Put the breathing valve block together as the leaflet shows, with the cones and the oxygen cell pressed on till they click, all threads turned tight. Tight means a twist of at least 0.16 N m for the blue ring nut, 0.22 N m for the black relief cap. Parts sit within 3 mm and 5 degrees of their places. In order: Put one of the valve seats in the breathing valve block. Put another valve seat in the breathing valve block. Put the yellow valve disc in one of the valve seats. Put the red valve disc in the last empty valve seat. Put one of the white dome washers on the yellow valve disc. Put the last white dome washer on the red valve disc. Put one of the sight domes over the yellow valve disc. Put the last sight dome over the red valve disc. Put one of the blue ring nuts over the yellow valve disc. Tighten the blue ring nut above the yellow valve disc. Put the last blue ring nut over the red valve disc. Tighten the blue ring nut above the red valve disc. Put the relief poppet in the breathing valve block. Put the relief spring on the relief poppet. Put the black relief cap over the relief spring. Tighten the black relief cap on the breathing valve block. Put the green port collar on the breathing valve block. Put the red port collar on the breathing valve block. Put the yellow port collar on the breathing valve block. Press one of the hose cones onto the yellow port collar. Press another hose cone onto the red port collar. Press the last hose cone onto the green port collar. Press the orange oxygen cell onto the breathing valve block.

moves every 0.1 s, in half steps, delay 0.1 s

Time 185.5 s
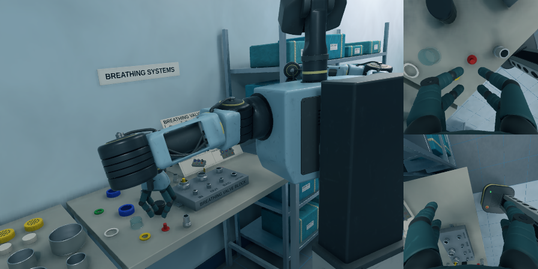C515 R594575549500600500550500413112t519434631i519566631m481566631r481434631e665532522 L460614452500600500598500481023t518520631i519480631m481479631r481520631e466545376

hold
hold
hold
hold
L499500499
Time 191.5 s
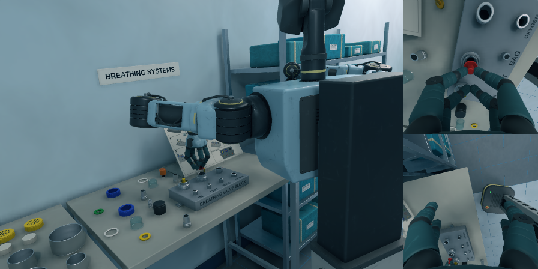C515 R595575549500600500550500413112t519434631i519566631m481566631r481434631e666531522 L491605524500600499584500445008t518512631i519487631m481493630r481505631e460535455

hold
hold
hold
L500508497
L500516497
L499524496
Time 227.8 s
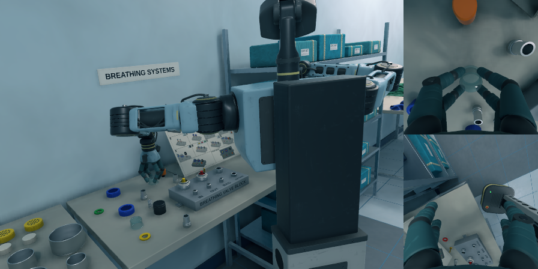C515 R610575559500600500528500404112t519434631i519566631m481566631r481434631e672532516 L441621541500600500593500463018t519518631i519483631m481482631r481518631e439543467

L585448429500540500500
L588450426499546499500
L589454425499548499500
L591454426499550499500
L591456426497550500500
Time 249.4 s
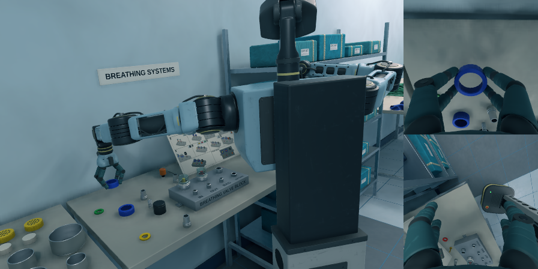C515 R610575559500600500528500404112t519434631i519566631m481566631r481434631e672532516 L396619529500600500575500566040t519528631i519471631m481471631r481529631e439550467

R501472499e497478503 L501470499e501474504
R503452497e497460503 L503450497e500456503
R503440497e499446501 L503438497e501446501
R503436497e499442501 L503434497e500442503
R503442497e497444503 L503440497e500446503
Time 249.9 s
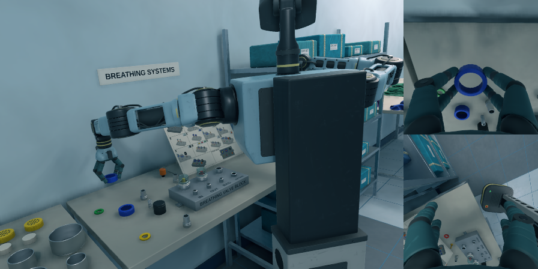C515 R610566559500600500528500404112t519434631i519566631m481566631r481434631e672524516 L396610529500600500575500566040t519528631i519471631m481471631r481529631e439541466

R501456499e499450501 L501454499e503450506
L501474499
hold
R504498499
hold
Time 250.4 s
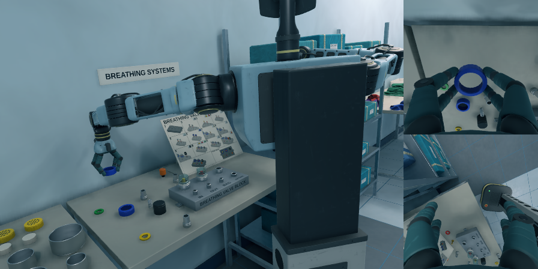C515 R609560559500600500528500404112t519434631i519566631m481566631r481434631e672518516 L396605529500600500575500566040t519528631i519471631m481471631r481529631e439535467

hold
hold
L506496497500498500500
L520496494500494500500
L539496491500484500500
L569494483500466500500
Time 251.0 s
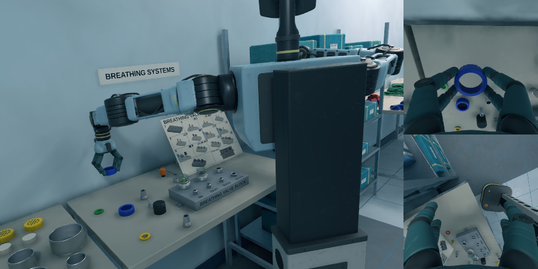C515 R610560559500600500528500404112t519434631i519566631m481566631r481434631e672518516 L398604529500600500574500568040t519528631i519471631m481471631r481529631e439534464

L597494477500448500500
L616492473500430500500
L625492471500416500500
L627492473501406499500
R501500499 L627492473500400497500
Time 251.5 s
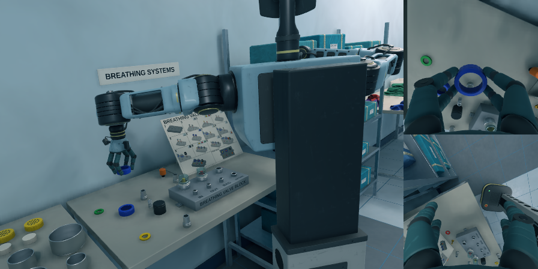C515 R610560559500600500528500404112t519434631i519566631m481566631r481434631e672517516 L416603525499600500544500590040t519528631i519471631m481471631r481529631e437530453

L625492474500396497500
L624494473500392497500
L625494471500392497500
L625494471500394497500
L627492473500400497500
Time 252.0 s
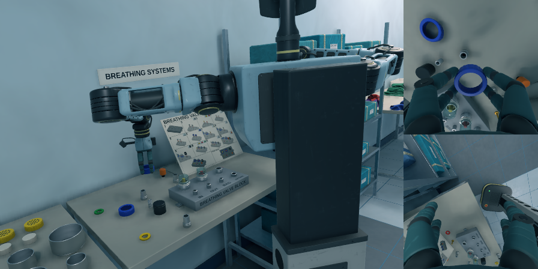C515 R610560559500600500528500404112t519434631i519566631m481566631r481434631e672518516 L444602519499600501464499593040t519528631i519471631m481471631r481529631e437526445

L624494473499404499500
L624494473499414499500
L620494474500424497500
L599494479501444499500
L572494483500464497500
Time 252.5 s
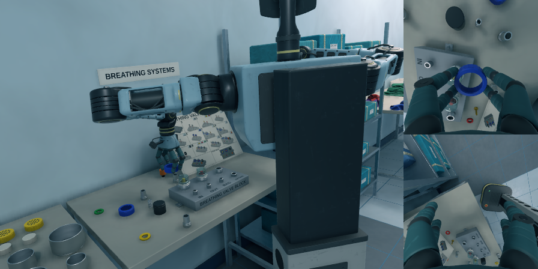C515 R610560559500600500528500404112t519434631i519566631m481566631r481434631e672517516 L469601513499600500416499554040t519528631i519471631m481471631r481529631e437528447

L539496491499482499500
L518498495
hold
hold
hold
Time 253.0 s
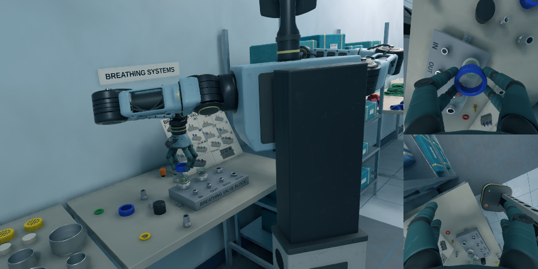C515 R610560559500600500528500404112t519434631i519566631m481566631r481434631e672518516 L476601512500600500410500544040t519528631i519471631m481471631r481529631e437529448

hold
L499512496
L497526494
L499536496
L500538497
L500538497
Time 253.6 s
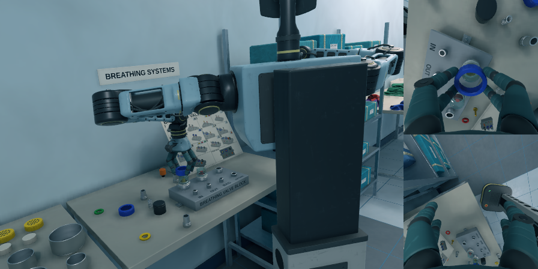C515 R610560559500600500528500404112t519434631i519566631m481566631r481434631e672518516 L476606511500600499410500544040t519528631i519471631m481471631r481529631e437530449

L500538497
L500538497
L501536499
L501530499
L501524499
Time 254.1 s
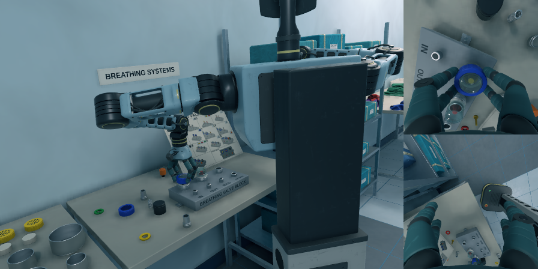C515 R610560559500600500528500404112t519434631i519566631m481566631r481434631e672518516 L476614511500600499410500544040t519528631i519471631m481471631r481529631e437532451

L500516497
L500510497
L501506499
hold
hold
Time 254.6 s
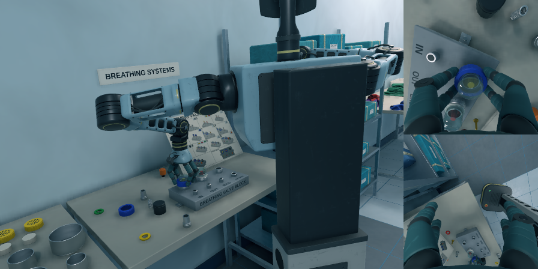C515 R610560559500600500528500404112t519434631i519566631m481566631r481434631e672517516 L476616512500600500410500544040t519528631i519472631m481471631r481529631e437533452

hold
L500502497500548500500
L500502497500580500500
L501500499500540500500
L501500499500462500500
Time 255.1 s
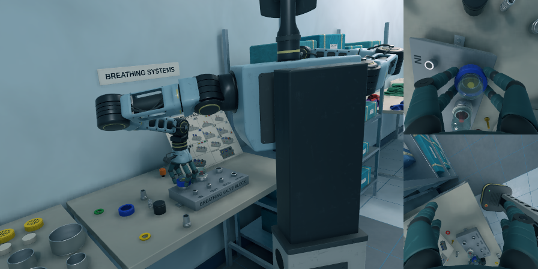C515 R610560559500600500528500404112t519434631i519566631m481566631r481434631e672518516 L476616512500600500426500567040t519528631i519472631m481471631r481529631e437533452

L503502500499414501500
L506502503500410503500
L503502503499428501500
L500500503499444499500
L497500500500454497500
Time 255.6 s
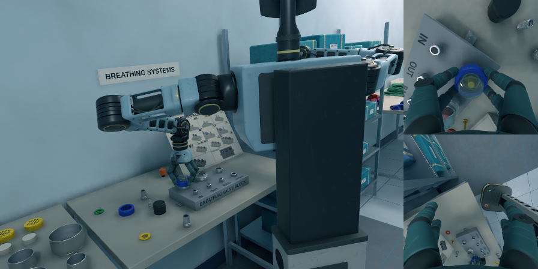C515 R610560559500600500528500404112t519434631i519566631m481566631r481434631e672517516 L476616512499600499402500519040t519528631i519472631m481471631r481529631e437534452

L496500499501458496500
L496502496503460497500
L498502493504460499500
L501500493504460501500
L504500493503460503500
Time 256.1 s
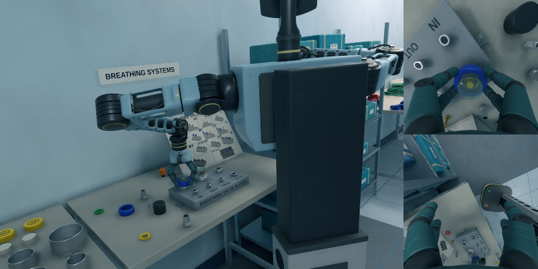C515 R610560559500600500528500404112t519434631i519566631m481566631r481434631e672518516 L476616511501600501400501490040t519528631i519471631m481471631r481529631e437533451

L507500496501460504500
L507502498499460504500
L507502501497460503500e499504518
L504500504497460500500
L501500504497460497500
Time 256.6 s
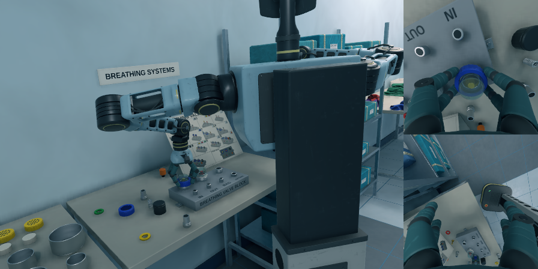C515 R610560559500600500528500404112t519434631i519566631m481566631r481434631e672518516 L476616512498600500407499462040t519529631i519472631m481471631r481530631e437533452

L497500503499460496500i500507499m501508499r501490498
L496500501500460497500
L496500499501470499500t499493498m501508498r501489497
L497502497503522500500m501508498r501490498
L501502496503582500500
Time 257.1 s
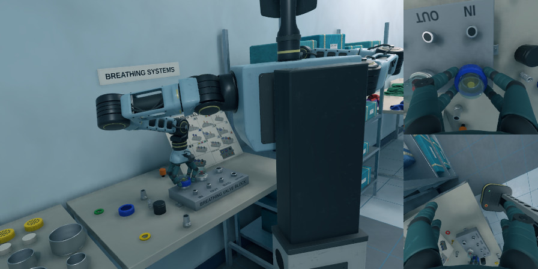C515 R610560559500600500528500404112t519434631i519566631m481566631r481434631e672518516 L476616512500600499417500444040t519528631i519471631m481471631r481529631e437533452

L503502497501630501500i500509498m501510498r501491498
L503502497501648501500
L501502499500654500500
L501502499500656500500
L501502499499656501500
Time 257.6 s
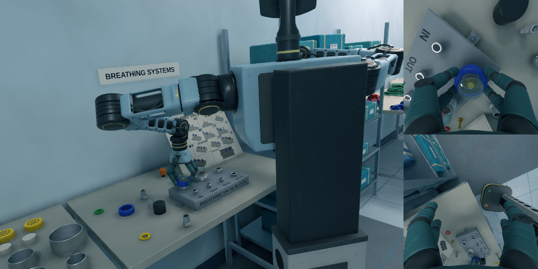C515 R610560559500600500528500404112t519434631i519566631m481566631r481434631e672518516 L476616512500600500408500540040t519528631i519472631m481471631r481529631e437533452

L501502499501656501500
L501502499500656500500
L501502499500656500500
L501502499500658500500
L501502499500658500500
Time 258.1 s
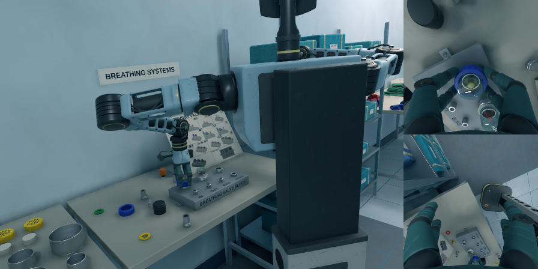C515 R610560559500600500528500404112t519434631i519566631m481566631r481434631e672518516 L476616512500600500496500600040t519528631i519472631m481471631r481529631e437533452

L501502499500656500500
L501502499500656500500
L501502499500656500500
L501502499500656500500
L501502499500656500500
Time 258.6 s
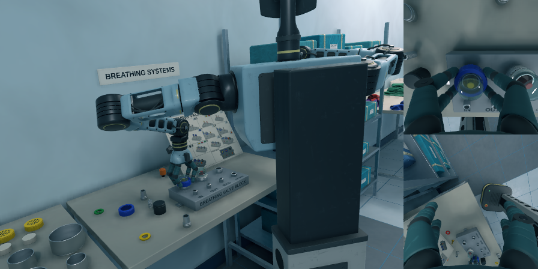C515 R610560559500600500528500404112t519434631i519566631m481566631r481434631e672518516 L476616512500600500588501547040t519528631i519472631m481471631r481529631e437533452

L501502499500656500500
L501502499500656500500
L501502499499656499500e497496503
L501502499499656499500
L501502499499656499500
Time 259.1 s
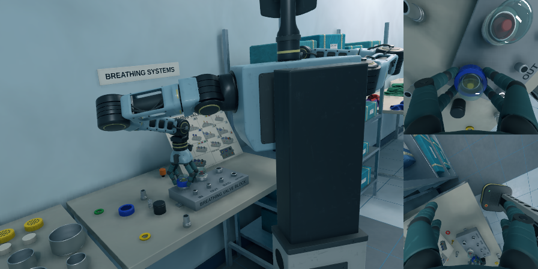C515 R610560559500600500528500404112t519434631i519566631m481566631r481434631e672517516 L476616512500600500581500441040t519528631i519472631m481471631r481529631e437533452

L501502499500656500500
L500502497500656500500
L500502497500656500500
L501502499500648500500
L501500499500608500500
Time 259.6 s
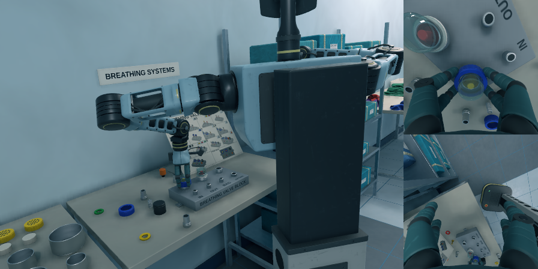C515 R610560559500600500528500404112t519434631i519566631m481566631r481434631e672517516 L476617512500600500483500401040t519528631i519472631m481471631r481529631e437533452

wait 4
Lt500496499i500506499m501507499r501493499
Lt500499500i500502500m500502500r500498500
Lt500501500i500499500m500499500r500501500
Lt500503500i500497500m500497500r500503500
Lt500504500i500495500m500495500r500505500
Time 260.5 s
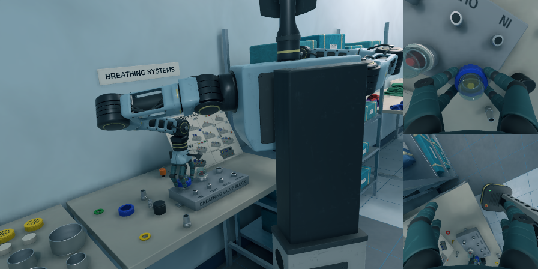C515 R610560559500600500528500404112t519434631i519566631m481566631r481434631e672517516 L476616512500600500459500409042t519530631i519471631m481470631r481531631e437533452

hold
L500500497
Lt500502500i500498500r500501500
L500500497500494500500i500498500
L501500499500456500500
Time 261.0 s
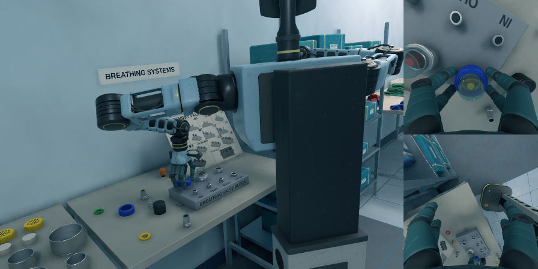C515 R610560559500600500528500404112t519434631i519566631m481566631r481434631e672517516 L476617512500600500459500409051t519534631i519466631m481466631r481535631e437533452

L501500499500410500500
L501498499500376500500
L500498497500362500500
L500498497500360500500
L500500497500358500500
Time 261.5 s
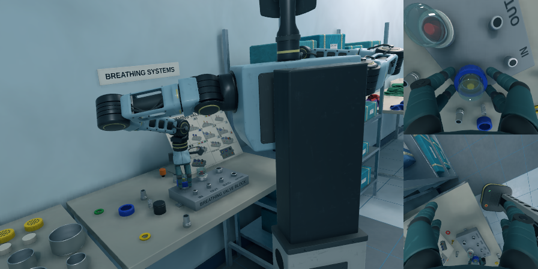C515 R610560559500600500528500404112t519434631i519566631m481566631r481434631e672517516 L476617512500600500537500407052t519534631i519465631m481466631r481535631e437533452

L500500497500358500500
L501500499500358500500
L501498499501358501500e497496503
L501500499501358501500
L501498499501358501500
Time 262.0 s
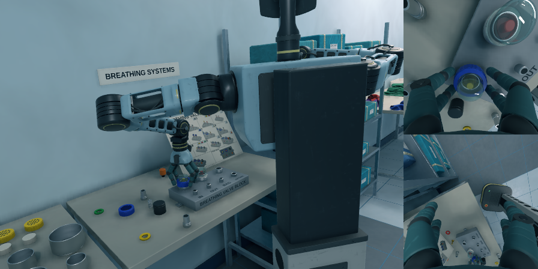C515 R610560559500600500528500404112t519434631i519566631m481566631r481434631e672518516 L476617512500600500599500484052t519534631i519465631m481466631r481535631e437533452

L500498497500358500500
L500498497500358500500
L500500497500358500500
L501500499501358501500
L501500499501358501500
